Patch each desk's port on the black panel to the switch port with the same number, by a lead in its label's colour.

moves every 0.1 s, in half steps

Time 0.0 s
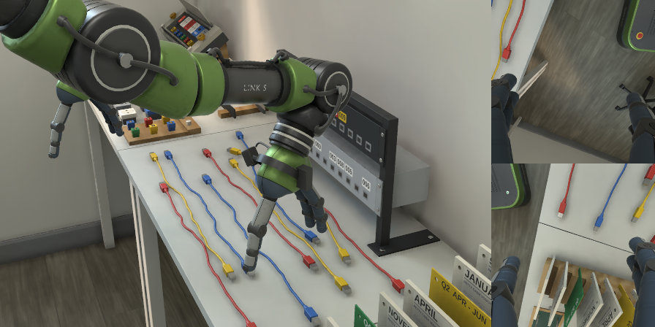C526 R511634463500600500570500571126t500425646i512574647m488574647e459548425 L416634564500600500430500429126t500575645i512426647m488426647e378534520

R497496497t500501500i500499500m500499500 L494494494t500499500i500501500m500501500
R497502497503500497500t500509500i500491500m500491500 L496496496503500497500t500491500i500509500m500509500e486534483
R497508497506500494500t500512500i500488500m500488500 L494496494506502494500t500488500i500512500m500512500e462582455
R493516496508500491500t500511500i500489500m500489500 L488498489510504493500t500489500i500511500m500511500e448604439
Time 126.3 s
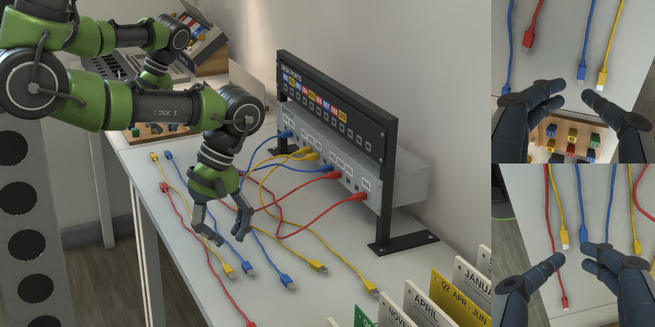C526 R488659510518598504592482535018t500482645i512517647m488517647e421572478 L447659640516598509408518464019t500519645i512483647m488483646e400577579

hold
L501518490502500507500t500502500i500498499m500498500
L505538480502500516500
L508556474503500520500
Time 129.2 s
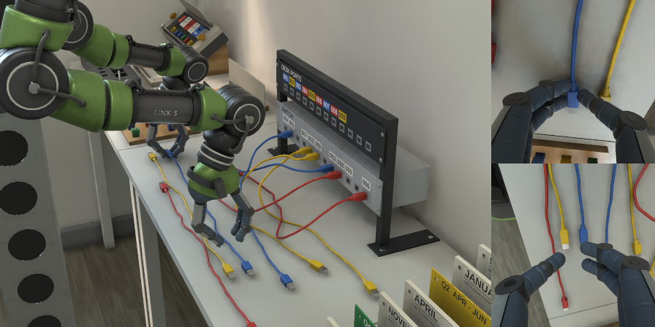C526 R488659510518598504592482535018t500482645i512517647m488517647e421572478 L448674637500599510407504464007t500513644i512489646m488487646e405580589

L518442481501520499500t500483492m500515494
L532446470501532499500
L540454461501540499500
L543458458501544496500
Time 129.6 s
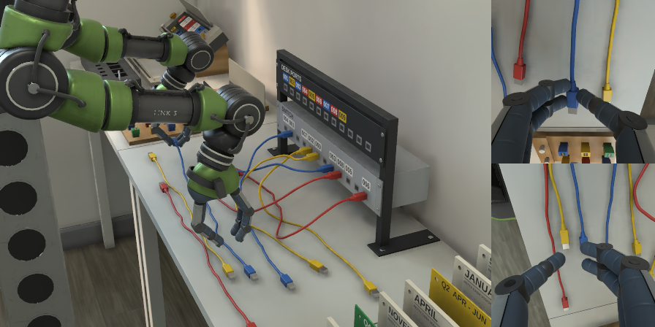C526 R488659510518598504592482535018t500482645i512517647m488517647e421572478 L453666633503599511402505480007t500512644i512489646m488487647e400579588

L544460457500544494500
L543462458500544494500
L545464460500544494500
L546468458501546496500
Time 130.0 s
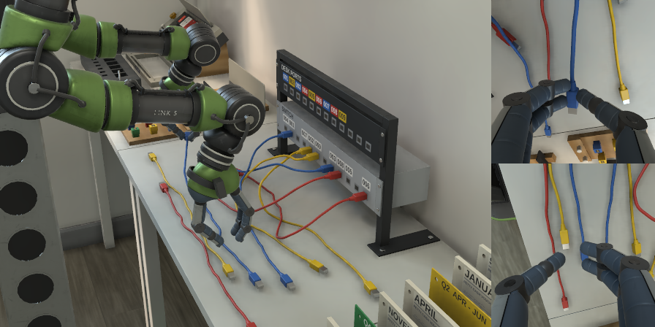C526 R488659510518598504592482535018t500482645i512517647m488517647e421572478 L461659626509599510401508508007t500512644i512489646m488487647e395578591

L549472458500546497500
L550478459500544497500
L554482461497544497500
L556488459497544497500
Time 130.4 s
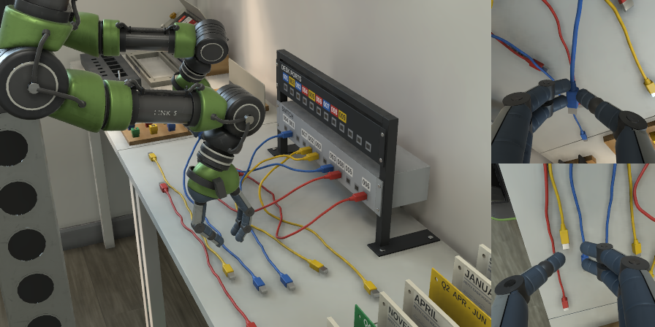C526 R488659510518598504592482535018t500482645i512517647m488517647e421572478 L471654617513599506408510538007t500512644i512489646m488487647e396579595

L559492459497546497500
L560498458499544499500
L561500459499544499500
L560502461497544497500
